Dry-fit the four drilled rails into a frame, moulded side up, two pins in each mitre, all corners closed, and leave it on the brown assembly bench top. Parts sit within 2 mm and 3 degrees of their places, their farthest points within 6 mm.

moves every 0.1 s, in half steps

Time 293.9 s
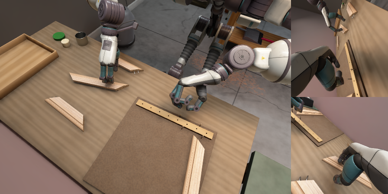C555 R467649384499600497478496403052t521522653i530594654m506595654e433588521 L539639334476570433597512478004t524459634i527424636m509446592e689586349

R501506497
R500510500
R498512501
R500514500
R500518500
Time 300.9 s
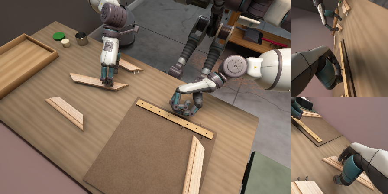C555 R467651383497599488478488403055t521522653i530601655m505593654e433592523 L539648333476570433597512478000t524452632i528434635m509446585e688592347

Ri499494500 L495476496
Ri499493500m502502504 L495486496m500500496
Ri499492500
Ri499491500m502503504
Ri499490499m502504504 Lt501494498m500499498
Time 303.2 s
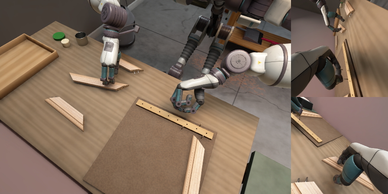C555 R467651383497599489478488403049t521522653i530585653m506597655e433592522 L539643333476570433597512478000t524452632i528433635m509445578e688588348

Ri500496500 L482474501510496501500
Ri500498500m499501503 L465482510524488503500
R497562506i500500501 L444496519539480504500e442484482
Ri501501501m499500503e497498479 L428504523551474506500e425490475
Ri501503501m499499503 L421510527558470507500e421498477
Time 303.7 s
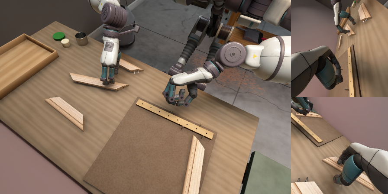C555 R468651383497599489478488403050t521522653i529586653m506597655e433591522 L530639339481584450598520495000t524452632i528433635m509445578e677585345

Ri501504501 L420510528559470508500e425504480
Ri501506502m499498503 L422514529558470509500e431512483
Ri501507502m499497503 L422514529558470509500e435518485
Ri501509502 L422516529559470508500e436526487
Ri501510502m499496502 L423518526559472508500e441534489
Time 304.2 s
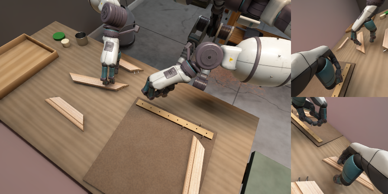C555 R468651383497599489478488403050t521522653i530587654m506598655e433590522 L510641349480598496592520534000t524452632i528433635m509445578e658588340

Ri501512502m499495502 L426520527559472511500e450538491
Ri501513502m499494502 L426520527559470511500e449540494
Ri501514502m499493502 L427522529558470509500e450544496
Ri501515501m500492501 L430530530555472509500e451550497
Ri501515501 L440544528542478506500
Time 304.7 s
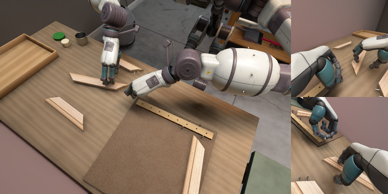C555 R468651383497599489479488403053t521522653i530592654m505598655e433591522 L491645360467586539578501563000t524452632i528433635m509445578e644599338

Ri501513501m500491501 L453560523527486503500
L468566520514492504500
Ri500507501m500491502 L479564516e483536502
Ri500505501 L488550511
Ri500504501m501490501 L489534506
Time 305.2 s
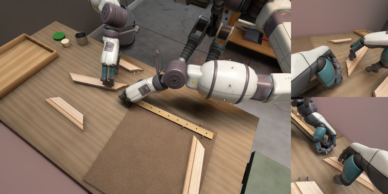C555 R468651383496599488479488403056t521522653i530599655m505597654e433591522 L484658366462579547573495568000t524452632i528433635m509445578e638609338

Ri500502500 L491520500
Ri500501500m501489501 L494512497
Ri499500500
Ri499499500m501488501
Ri499499500
Ri499498500
Ri499497500m501488501 L495506496502500499500
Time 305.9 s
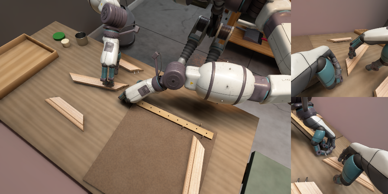C555 R468651383496599488479488403055t521521653i531598655m505596654e433591522 L484660367461579547573496568000t524452632i528433635m509445578e638611339

hold
Ri499496500m501488501
Ri498495500
Rm501488501
Ri498494500
hold
Ri500495500 L495506498
Ri500494500
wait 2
Ri500494500 L494508497
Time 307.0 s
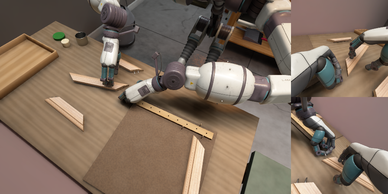C555 R467651382496599488478488403053t521521653i529596655m506594655e433591522 L484660367461579547573495568000t524452632i528433635m509445578e638611339

L494510497
Ri500493500
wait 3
R497562511519502494500i501492499m501489500
hold
hold
R498562508 L496508497t502490496i502510494m500500501
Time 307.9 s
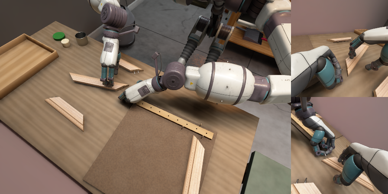C555 R467651382496599488478488403053t521521653i530595655m506594655e433591522 L484660367461579547573495568000t524452632i528434635m509445578e638611339

Ri500492499m500489500 L496506497t503486493i503514491
R497562506i500492499 Lt503486493
R497562506m500490500 Lt503486493i503514491
Rm500491500 Lm500500499
hold
Rm500493501
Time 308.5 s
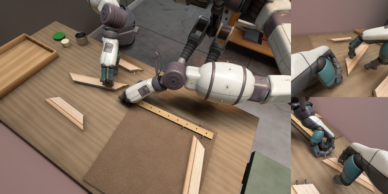C555 R467651382497599488478488403051t521522653i529593654m506592654e433591521 L484660367462579547573495568000t524451632i528434634m509445578e638611339

Rm500494501
Ri500494500
Rm499495501
hold
Ri500495500m500496501
hold
Ri501495501
Rm500497502
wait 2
Rm499497501
L491506496
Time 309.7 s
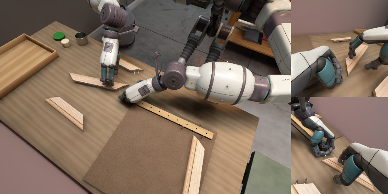C555 R467651382497599488478488403052t521522653i530594655m506593654e433591522 L484660367461579547573495568000t524451632i528434634m509445578e638611339

L481506503499500498500
Rm499498501 L473506508
L478506505499500498500
Ri501494500
hold
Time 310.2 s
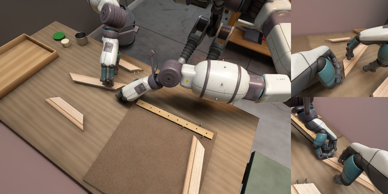C555 R467651382497599488478488403052t521522653i529594655m506593654e433591522 L480660369462580547573495568000t524451632i528434634m509445578e634611339

Rm500499501
hold
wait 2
Ri501494499 L495508498
Rm499500501 L496508500
Rm499500502 L494506501
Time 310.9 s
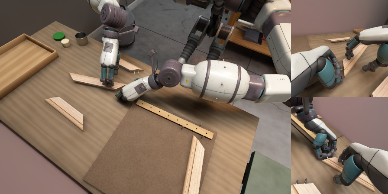C555 R467651382497599488478488403052t521522653i530595654m506593654e433591522 L481660369462580547573495568000t524451632i528434634m509445578e634611339

L493506499
R497560506 L493506499
Ri501493501 L493506499
hold
Rm499501503 L493508499
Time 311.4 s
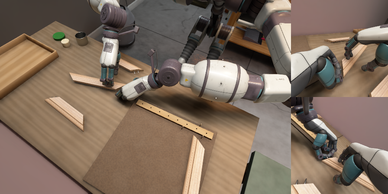C555 R467651382497599488478488403052t521522653i530594655m506593654e433591521 L480660370462580547573495568000t524451632i528434634m509445578e633611339

L493508499
hold
L491508500
Rm499502503
hold
L493508499
hold
Ri502493500m499503502
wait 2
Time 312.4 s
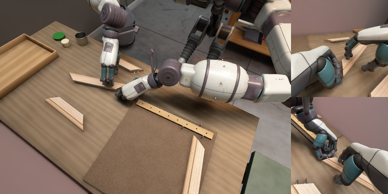C555 R467651382497599488477488403052t521522653i530595655m506594654e433591522 L480660370462580547573495568000t523451632i528434634m509445578e633611339

hold
L492508502
Rm499503502 Lt506486494
L491510505
Ri502493499m498504502
L489510506
Le491494500
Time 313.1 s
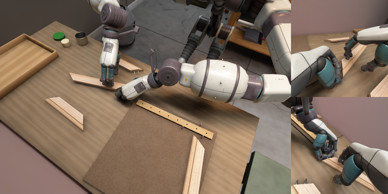C555 R467651382497599488477488403052t521522653i530594654m506593654e433591522 L480660370462580547573495568000t523451632i528434634m509445578e633612339

hold
Rm498505503
hold
Ri502492501m498505504
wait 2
Ri501492500
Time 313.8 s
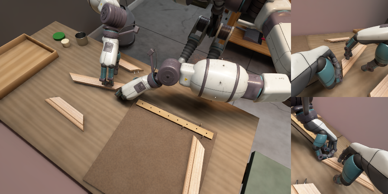C555 R467651382497599488477488403052t521522653i531594655m505595655e433591522 L480660371462580546573495568000t523451632i528434634m509445578e633610339

Rm500504503
hold
hold
L492510502497500504500
Ri500493499 L492512502493500513500
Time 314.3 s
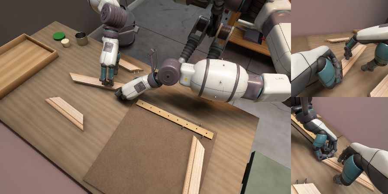C555 R467651382497599488477488403052t521522653i531594655m505595655e433591522 L480660371460580545573498568000t523451632i528434634m509445578e633611339

Rm501504502 L492514502493502513500
L492516502
Rm501503503 L490516503501500502500
hold
Ri499492500
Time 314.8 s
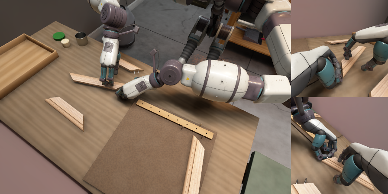C555 R467651382497599488477488403053t521522653i531594654m505595654e433591522 L480660371457580543573502568000t523451632i528434634m509445578e635613339

L490516503
Rm501503503 L489516506
hold
Rm502503503
hold
Ri499493500
Rm502502503 Lt508486493i503514492
Ri499493500
hold
hold
Rm500502502
Ri500494500
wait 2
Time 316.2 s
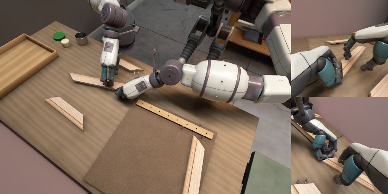C555 R468651382497599488478488403052t521522653i529594655m506595655e433591521 L480660371457579543573503568000t523451632i528434634m509445578e634613339

Rm500501502
Rm499501502
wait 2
R494562506i501495500 L490518503507500501500
L492518502514500501500
L492518502519500501500
L492518502521500500500
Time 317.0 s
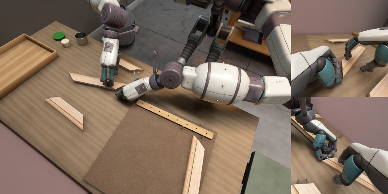C555 R467651382497599488478488403052t521522653i529594655m506595654e433591521 L480660371458575550574496568000t523451632i528434634m509445578e635614339

L492518502519500501500
Ri502495500m499500502 L490516503515500503500
L491516505
L489516506e498506501
L490516508504500500500
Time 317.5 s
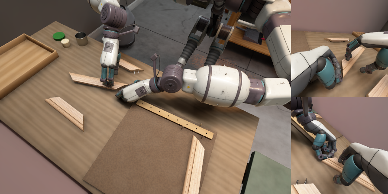C555 R467651382497599488478488403052t521522653i529594655m506595654e433591521 L480660371457571555574493567000t523451632i528434634m509445578e636615339

hold
Rm498499502 L490516508
hold
L489516508
hold
Ri502496500
Rm498499502
Ri503496500
hold
Rm498499502 Lt510486493i503513492
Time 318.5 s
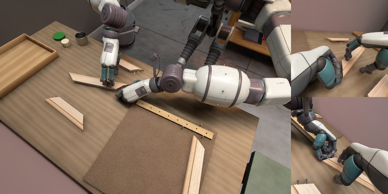C555 R468651382497599488478488403052t521522653i531593654m505595654e433591521 L480660371457571555574492567000t523451632i528434634m509445578e636614339

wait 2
Ri500498501
Rm499498503
Ri499498501
L489516506
Ri499499500m500498502 L493512504
L494510501t505492496i501507496
Ri499500501m501498502 Lt500499500i500501500
Ri498500501 Lt500501500i500499500
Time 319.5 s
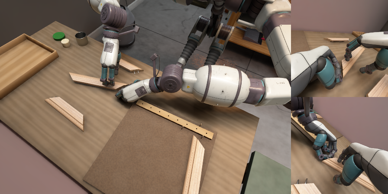C555 R468651382497599488478488403052t521522653i531593654m505595654e433591521 L480660371457571556574492567000t522451632i528433635m509445578e636614339

hold
Lt501502500i500500499
Rm501497502 Lt501503500i500500499
Ri497500501 Lt501507501i499497499
Ri498500500m501498502 L495510498t502509502i499493500m500501507
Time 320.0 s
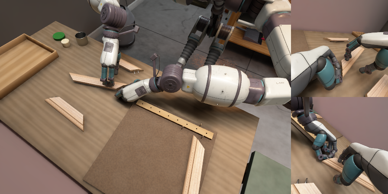C555 R468651382497599488478488403052t521522653i530594655m505594655e433591522 L479660372457571556574492567000t522454632i527430634m509445578e636615339

Lt502506501i499492500
Rm501498502 Lt501502501i499495501m500500513
Rm501498502 Li500499501
Lm500499509
Ri500499501 Lm499498510
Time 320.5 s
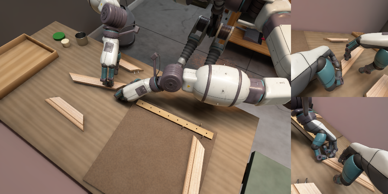C555 R467651382497599488478488403053t521522653i529595654m506595654e433591521 L480659372457571556574492567004t524459633i527424635m509446591e636615339

Lt501500500
Ri500498501 Lm500497506
Lm500499504
L494510494m500499503
Ri501498500 L495502491t501501500
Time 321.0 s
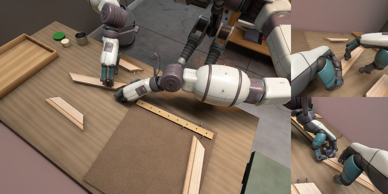C555 R467651382497599488478488403053t521522653i529595655m506595655e433591522 L480659372457571556574493567004t524459633i527424635m508445600e636615339

L496496489497502495500
L497494490484506488500t500501500m500501498
Ri500498501 L496494493472510481500m500502496e465438499
L494496494459514475500m500502495
Rm499498502 L492496493451516470500
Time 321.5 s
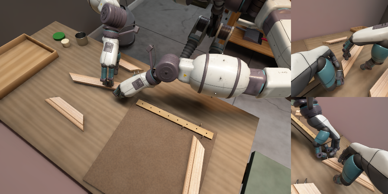C555 R467651382497599488478488403052t521522653i529595655m507594654e433591521 L481657370472587540578497562004t525460633i527424635m508446597e630604339

Rm499498502 L494498494448516467500m500500497
Ri501498500 L494500494450514468500e432416517
L494500494457512471500m500500498
L494502494467510477500m500499498
Rm499499502 L494506494478508485500
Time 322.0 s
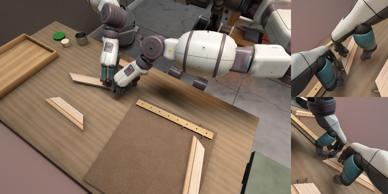C555 R467651382497599488478488403052t521522653i529594654m506594654e433591521 L482656368496600508584499554004t525460633i527424635m508446594e615586342

L495506496486504492500
hold
hold
L494508494
Ri502497501
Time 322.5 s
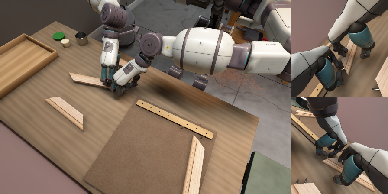C555 R467651382497599488478488403052t521522653i529594654m506594654e433591521 L482656368500600501585500553005t525460633i527424635m508445593e613583343

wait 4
Rm498499503
hold
L494508494
hold
Rm498500502
L494508497
hold
L494510497505498497500
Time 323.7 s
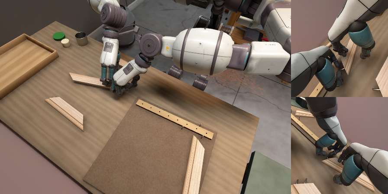C555 R467651382497599488478488403052t521522653i530594655m505594654e433591521 L482656368500600502585499553005t525460633i527424635m508445593e612584343

Ri502497501 L492512498509496495500
L491514496511494496500
Rm499501502 L492514498513494495500
Ri502497500 L493512495510494497500
L493510495506496499500
